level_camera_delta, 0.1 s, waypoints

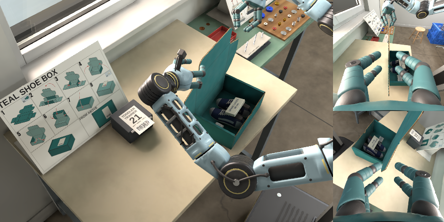R 295 818 1047, -38 72 -58, -92 -33 20, 26, tips 19 -21 131, 19 21 131, -19 21 131, -19 -21 131. L 90 756 750, 53 42 74, 82 -2 -57, 31, tips 18 24 131, 19 -23 131, -19 -23 131, -19 24 131. Base. Camera 1866, 1 79 61, 100 -1 0

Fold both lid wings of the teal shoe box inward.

R499500500500500500501t500501500i500500500m500500500r500500500 L507506509500500499494t500495500i500505500m500505500r500495500 B500499501
